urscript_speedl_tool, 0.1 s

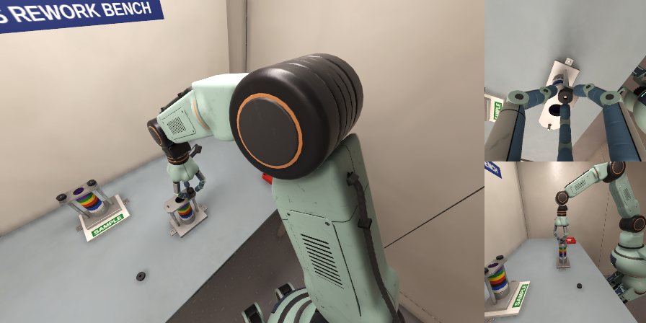R -185 497 363, -1 100 1, 61 1 -80, 30, tips 0 -23 146, 20 12 146, -20 11 147. Base. Camera 1515, 0 70 71, 100 0 0

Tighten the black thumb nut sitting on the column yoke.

speedl(in_tool([0.000, 0.000, 0.000, 0.00, 0.00, 0.00]), a=5)
rq_move(201)
set_thumb([0.000, 0.000, 0.000])
set_index([0.000, 0.000, 0.000])
set_middle([0.000, 0.000, 0.000])
set_base([0.000, 0.000, 0.00])
